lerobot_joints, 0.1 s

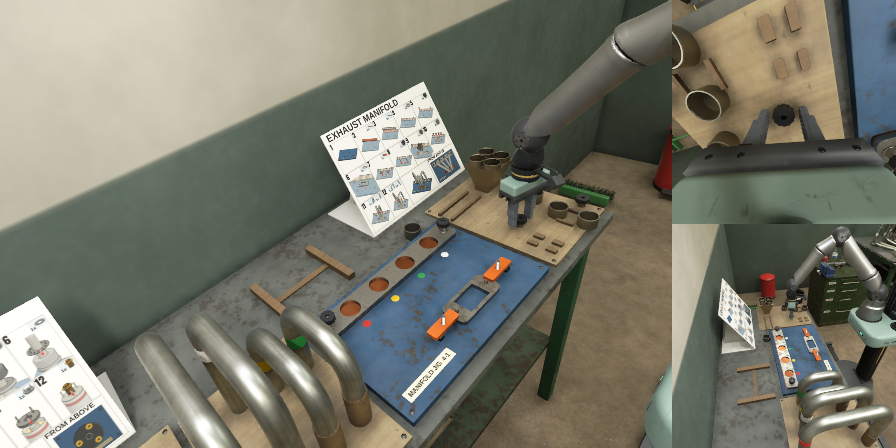R joints 35 39 22 107 -22 39 14, 518 -157 19, 0 0 -100, 24 97 0, 43. Torso joints 535. Base. Camera 133 662 675, 67 -47 -58, -66 -74 -16
{"j1.pos": 35.2, "j2.pos": 39.1, "j3.pos": 21.9, "j4.pos": 106.5, "j5.pos": -22.0, "j6.pos": 38.8, "j7.pos": 13.9, "grip.pos": 39, "t1.pos": 534.8, "forward.pos": 0.0, "left.pos": 0.0, "turn_left.pos": 0.0}

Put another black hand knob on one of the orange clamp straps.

{"j1.pos": 35.2, "j2.pos": 39.1, "j3.pos": 21.9, "j4.pos": 106.5, "j5.pos": -22.0, "j6.pos": 38.7, "j7.pos": 13.9, "grip.pos": 0, "t1.pos": 534.8, "forward.pos": 0.0, "left.pos": 0.1, "turn_left.pos": 0.0}
